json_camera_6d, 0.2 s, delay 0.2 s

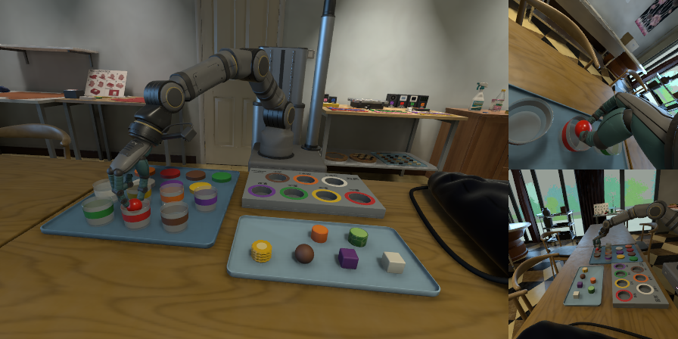R -239 57 478, -4 93 36, -53 28 -80, 8, tips 13 25 105, 13 54 106, 6 37 56. Base. Camera 299, 4 -93 -36
{"arm": {"position": [-0.239, 0.057, 0.478], "rotation": [0.845, 0.227, -0.485, -0.533, 0.282, -0.798], "gripper": 0.008, "thumb": [0.013, 0.025, 0.105], "index": [0.013, 0.054, 0.106], "middle": [0.006, 0.037, 0.056]}, "base": [0.000, 0.000, 0.000]}

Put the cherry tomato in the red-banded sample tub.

{"arm": {"position": [-0.239, 0.061, 0.479], "rotation": [0.845, 0.227, -0.485, -0.533, 0.282, -0.798], "gripper": 0.000, "thumb": [0.013, 0.030, 0.103], "index": [0.013, 0.048, 0.105], "middle": [0.005, 0.038, 0.056]}, "base": [0.000, 0.000, 0.000]}
